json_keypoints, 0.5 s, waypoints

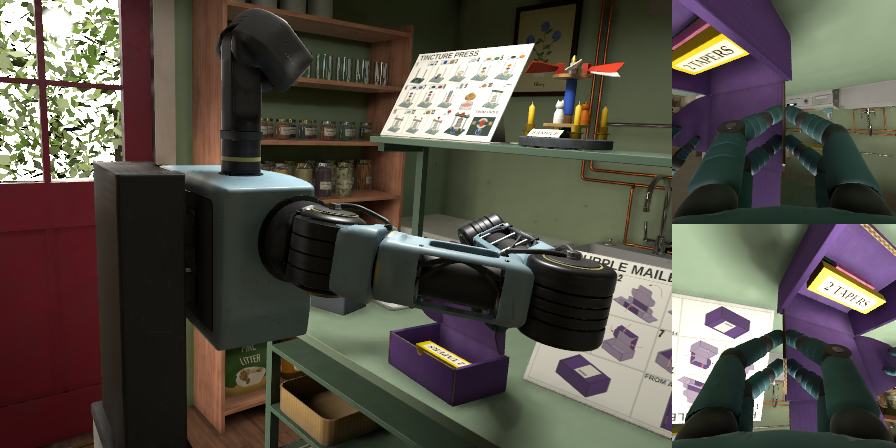R 525 -132 165, 56 24 -80, -41 91 -2, 0, tips 18 -6 130, 19 7 131, -19 8 130, -19 -5 130. L 525 93 148, 78 -40 -49, 47 88 3, 0, tips 19 6 131, 19 -6 130, -19 -6 130, -19 6 130. Base. Camera -274 -795 518, 53 83 -18, 85 -53 4
{"right": {"points": [458.4, -159.8, 260.7, 529.2, -140.7, 165.2, 521.0, -122.5, 164.9], "thumb": [18.4, -5.9, 130.5], "index": [18.6, 6.9, 130.5], "middle": [-18.6, 7.7, 129.8], "ring": [-18.6, -5.3, 130.2]}, "left": {"points": [432.0, 141.1, 206.7, 529.8, 102.3, 148.2, 520.4, 84.6, 147.5], "thumb": [18.5, 6.4, 130.6], "index": [18.6, -6.4, 130.5], "middle": [-18.6, -6.4, 130.5], "ring": [-18.6, 6.3, 130.0]}, "base": [0.0, 0.0, 0.000]}

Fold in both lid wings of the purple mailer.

{"right": {"points": [428.7, -89.7, 242.0, 510.4, -113.7, 156.9, 514.4, -94.1, 157.6], "thumb": [19.1, 12.0, 120.3], "index": [18.6, -17.8, 115.3], "middle": [-18.6, -16.0, 115.9], "ring": [-18.6, 19.1, 114.2]}, "left": {"points": [402.5, 48.5, 182.0, 512.2, 74.5, 139.7, 515.3, 54.7, 140.4], "thumb": [18.6, -11.4, 121.3], "index": [18.6, 19.5, 113.4], "middle": [-18.6, 19.5, 114.6], "ring": [-18.6, -18.2, 115.0]}, "base": [0.2, -0.1, 0.000]}
